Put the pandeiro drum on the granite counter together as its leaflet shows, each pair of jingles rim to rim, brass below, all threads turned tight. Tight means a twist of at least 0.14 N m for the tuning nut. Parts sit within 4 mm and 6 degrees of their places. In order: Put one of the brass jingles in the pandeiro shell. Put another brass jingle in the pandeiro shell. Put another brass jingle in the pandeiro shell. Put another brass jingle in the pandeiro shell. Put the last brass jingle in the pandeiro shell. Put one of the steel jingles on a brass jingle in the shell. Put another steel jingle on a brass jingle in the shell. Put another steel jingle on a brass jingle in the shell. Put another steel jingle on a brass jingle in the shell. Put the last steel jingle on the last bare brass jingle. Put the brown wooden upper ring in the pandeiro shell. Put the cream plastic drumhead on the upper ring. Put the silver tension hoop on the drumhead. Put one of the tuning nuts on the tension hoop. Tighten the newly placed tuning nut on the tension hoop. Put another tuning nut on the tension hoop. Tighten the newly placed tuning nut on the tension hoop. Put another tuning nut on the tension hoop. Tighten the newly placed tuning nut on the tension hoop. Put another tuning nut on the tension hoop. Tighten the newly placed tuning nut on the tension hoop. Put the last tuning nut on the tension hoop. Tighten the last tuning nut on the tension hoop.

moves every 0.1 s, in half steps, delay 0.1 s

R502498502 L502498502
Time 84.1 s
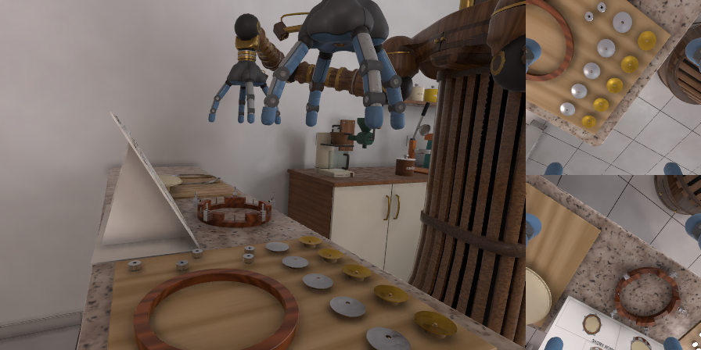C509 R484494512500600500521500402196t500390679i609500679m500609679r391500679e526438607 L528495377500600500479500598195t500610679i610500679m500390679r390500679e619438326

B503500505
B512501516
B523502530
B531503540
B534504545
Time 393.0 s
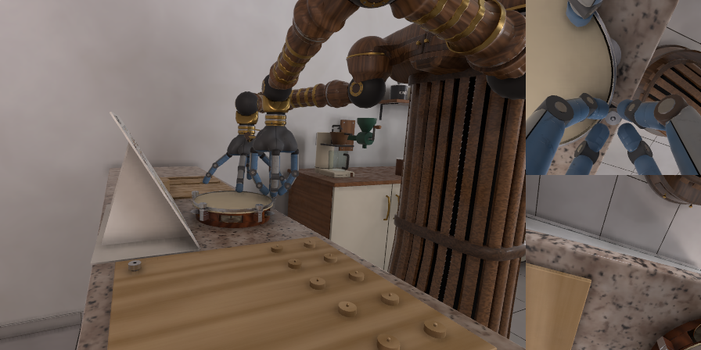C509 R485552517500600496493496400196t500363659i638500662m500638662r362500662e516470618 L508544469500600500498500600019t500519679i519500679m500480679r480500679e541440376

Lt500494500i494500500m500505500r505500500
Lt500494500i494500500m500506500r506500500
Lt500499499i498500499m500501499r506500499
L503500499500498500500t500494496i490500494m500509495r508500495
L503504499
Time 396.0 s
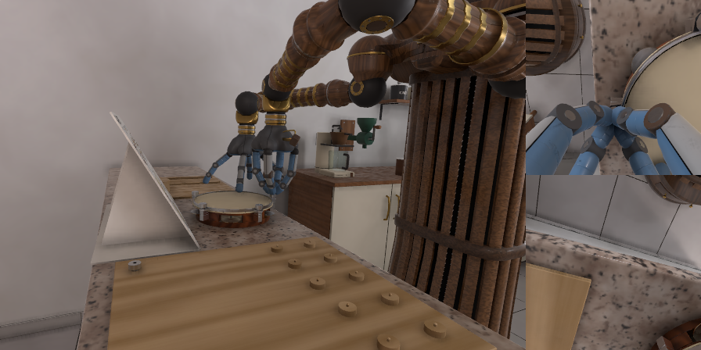C509 R485552517500600496493496400196t500363659i638500662m500638662r362500662e516470618 L508544469500600500457500409000t500509678i510498678m499489677r488500678e540451373

Rm501494504 L500516500501592503500e499518497
L500516500502592501500e499518497
L500518500500580500500e497516501
L502522501500558500500e497516503
L502524501502544501500e498520499
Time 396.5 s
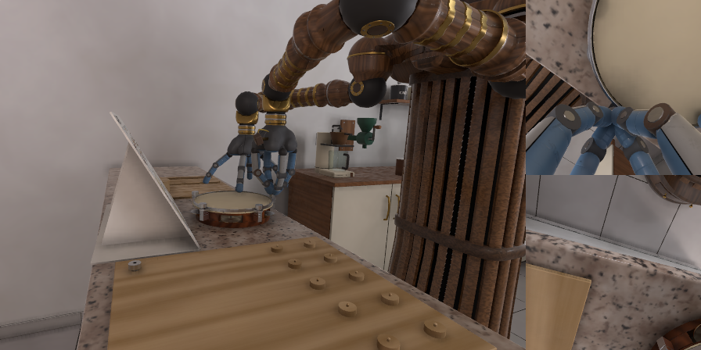C509 R485552517500600497493496400196t500363659i638500662m500638661r362500662e516470618 L508544469500600500404500471001t500509678i511496678m497488678r487501678e540452372

L502524501502540501500e499520497
L502524501500540500500i475505483e497516503
L502524501500540500500e497518501
L502524501500540500500e497516501
L502524501500540500500e497516501
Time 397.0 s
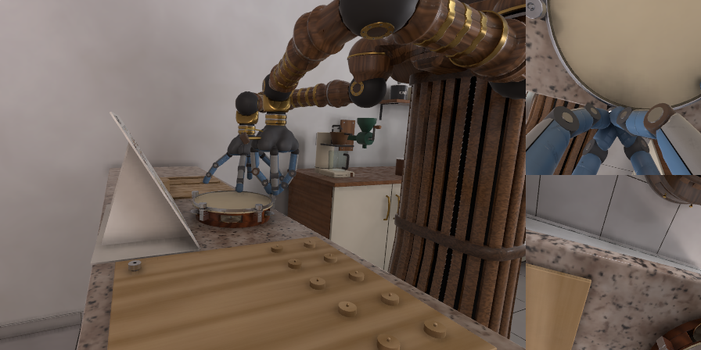C509 R485552517500600496493496400196t500363659i638500662m500638662r362500662e516470618 L508544469499600500400500509001t500508678i511493678m494488678r487502678e540452372

L502522501501536498500e497516501
L502522501501528498500m506524484
L502522501500518500500
hold
Rm500495504 L504522500500504500500
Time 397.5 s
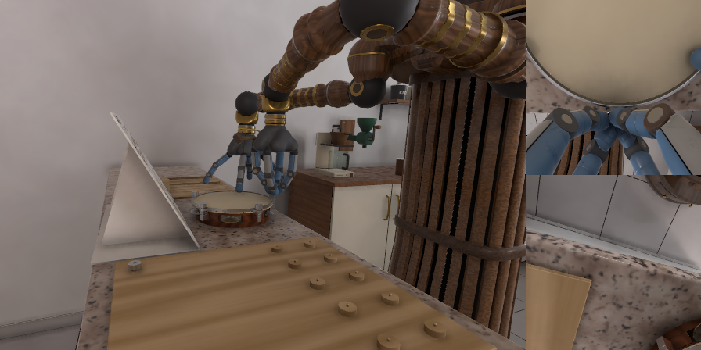C509 R485552517500600496493496400196t500363659i638500662m500638662r362500662e516470618 L508544469500600500407500536000t500508677i510490677m494488678r488502678e540453372

hold
Li476507483m504524484
L503516499t500488492i479508486m504520487r520498487
L504504500t500500497i493507494m504507494r507498494
L504500500t500513501i509507500m504492500r493498500
L502498501t500513501i514507501m504488501r489498501
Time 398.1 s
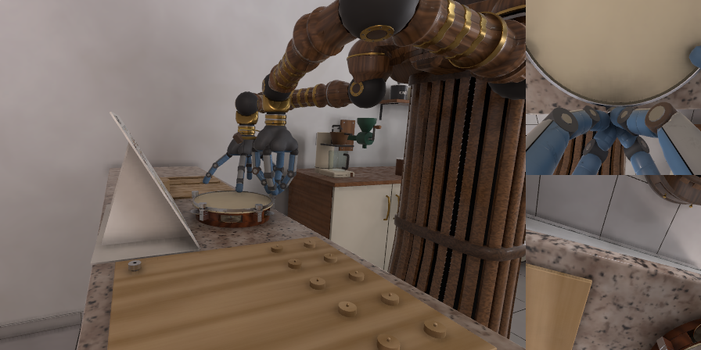C509 R485552517500600496493496400196t500363659i638500662m500638661r362500662e516471618 L508544469500600500407500537002t500510677i510492677m495489677r487502677e540453372

L502496501t500512502i514505502m504488502
Lt500506501i509503502m503493502
Li503502501m502497501r497500501
hold
hold
L503492497
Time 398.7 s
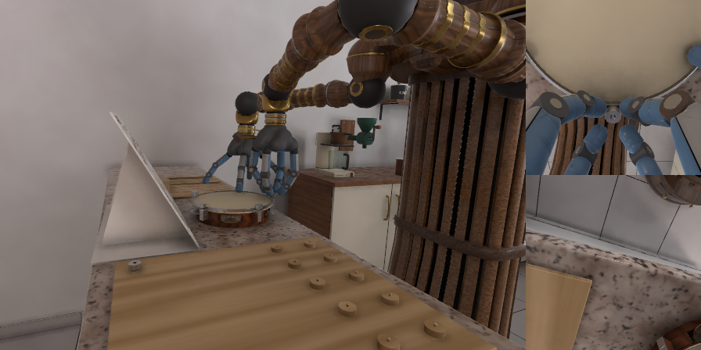C509 R485552517500600497493497400196t500363659i638500662m500639661r362500662e516470618 L508543469500600500407500538027t500524678i524500679m500477678r477500679e540453372

L503478497
Rm501493504 L497472481500496500500e509482489
L491476457500490500500e519482471
L483484429500486500500e530490452
L478492410500482500500e540496439
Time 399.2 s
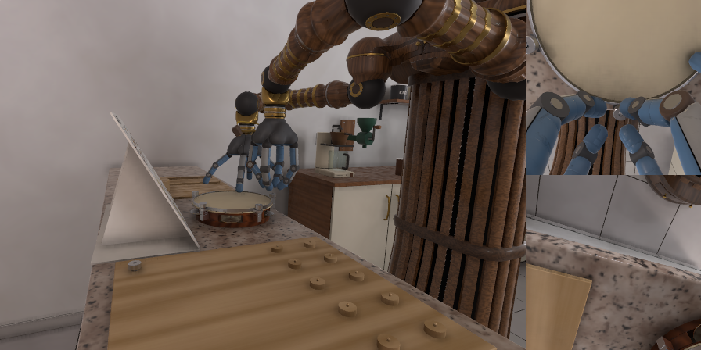C509 R485552517500600496493496400196t500363659i638500662m500638662r362500662e516470618 L507539464500600500406500534027t500524678i524500679m500477678r476500679e543449368

L476498400500480500500e542502438
Rm500495503 L475498397500482500500e543504442
Rm500496503 L473498397500482500500e546498444
L473500397500480500500e544500449
L473498397500480500500e541504457
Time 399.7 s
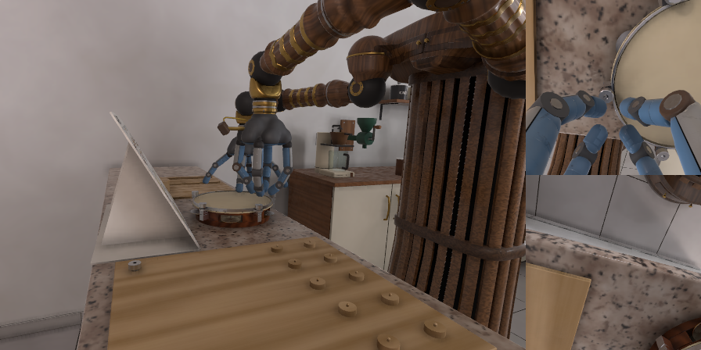C509 R485552517500600496493496400196t500363659i638500662m500637662r362500662e516470618 L499538437500600500402500517027t500524678i524500679m500477678r476500679e555448351

Rm501496503 L475498397500480500500e542502459
L474500395497480501500e539504465
L474498395497482501500e536504468
L473500397500480500500e532506472
Rm500495503 L470500398500480500500e525506478
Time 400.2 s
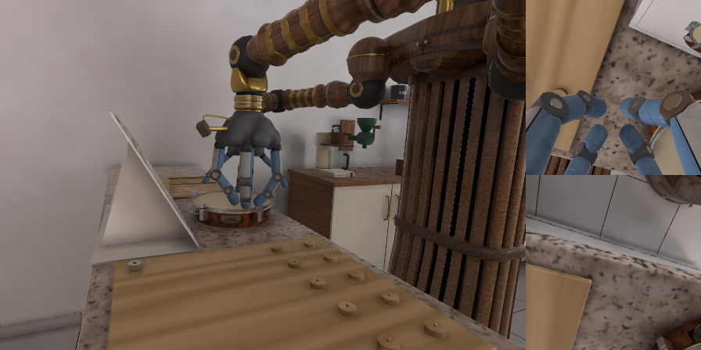C509 R485552517500600496493496400196t500363659i638500662m500638661r362500662e516471619 L491537408500600500400500498027t500524678i524500679m500477678r476500679e568449339

L465502400499482502500e518510484
L459502404497482501500e508510492
L450504409497480501500e495514502
L442504412499480502500e484516511
L432508420499480502500e469520521
